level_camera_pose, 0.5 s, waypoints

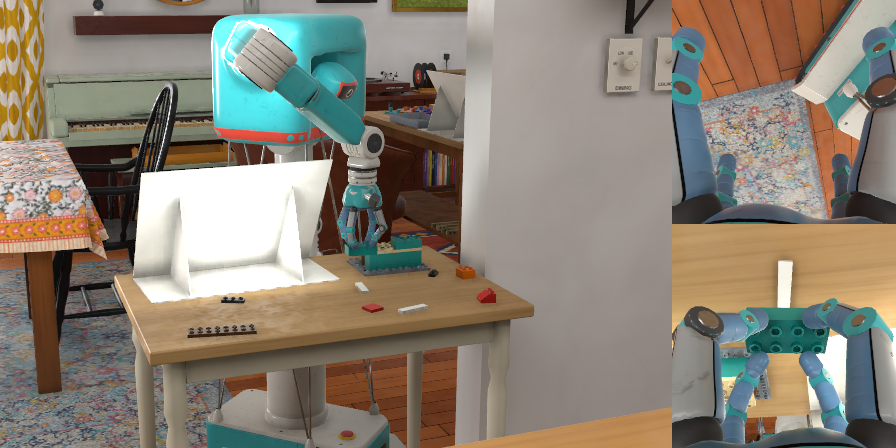R 54 493 1921, 0 100 0, -86 0 51, 38, tips 0 -25 122, 27 0 122, 0 27 122, -27 0 123. L -78 863 2734, 5 100 -6, 78 -8 -62, 126, tips 0 73 123, 73 0 123, 0 -73 123, -73 0 123. Base. Camera 1339, 0 23 97, 100 0 0
R514623730500600500414500551038t500500500i500500500m500500500r500500500 L481716934505600494578492438126t500500500i500500500m500500500r500500500 B500500500

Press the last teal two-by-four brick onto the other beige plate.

R524622759500600500411500546023t500523488i467500481m500467481r534500480
